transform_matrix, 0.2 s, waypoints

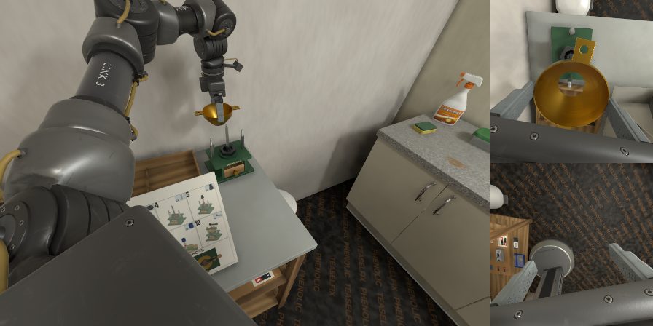R 515 -367 1166, 0 0 -100, 0 -100 0, 110. L 551 580 1119, 0 0 -100, -53 -85 0, 104. Base. Head 42 44. Camera 110 55 1520, 53 48 -69, 67 -74 0
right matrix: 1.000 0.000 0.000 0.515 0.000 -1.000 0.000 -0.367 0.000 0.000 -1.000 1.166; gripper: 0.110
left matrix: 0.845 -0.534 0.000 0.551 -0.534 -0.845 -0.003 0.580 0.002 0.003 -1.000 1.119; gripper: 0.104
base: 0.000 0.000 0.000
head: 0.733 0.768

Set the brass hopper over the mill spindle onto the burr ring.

right matrix: 1.000 0.000 -0.001 0.516 0.000 -1.000 0.000 -0.367 -0.001 0.000 -1.000 1.165
left matrix: 0.912 -0.411 0.000 0.572 -0.411 -0.912 -0.003 0.574 0.002 0.003 -1.000 1.092; gripper: 0.094
